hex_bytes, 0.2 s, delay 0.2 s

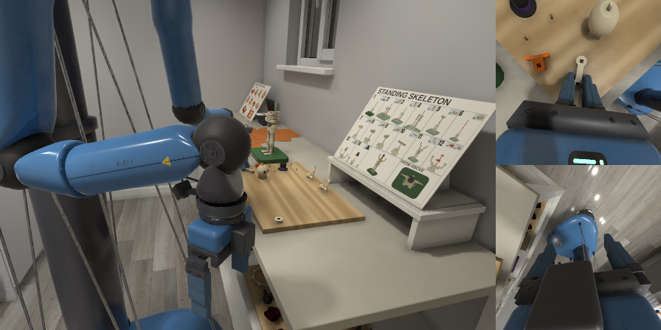R -33 327 349, -1 100 0, -49 0 -87, 94. L -6 430 1128, 40 87 -29, -59 0 -81, 19. Base. Camera 466, 1 35 94, 100 -2 0

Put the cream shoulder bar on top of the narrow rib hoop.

80080080080080080000084D7DA7507F27CD8C5FFF800800800
